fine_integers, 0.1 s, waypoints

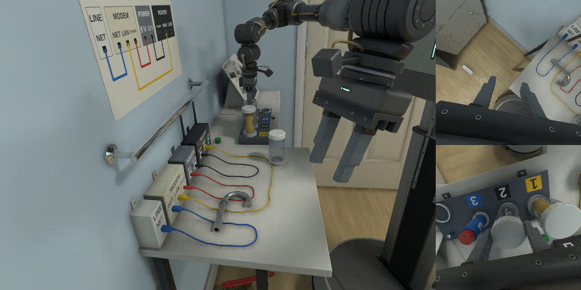R 394 -493 147, 1 0 -100, 42 91 0, 57. L 516 301 313, 32 3 -95, 9 -100 0, 46. Camera 718 599 528, -13 -88 -45, -98 19 -10
39397,-49268,14655,6824,30599,-35,5733,51576,30060,31263,-30825,-1444,-5148,4586

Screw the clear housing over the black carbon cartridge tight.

39469,-49161,14699,6800,30600,-14,7040,51589,30180,31223,-30831,-1446,-5149,4586
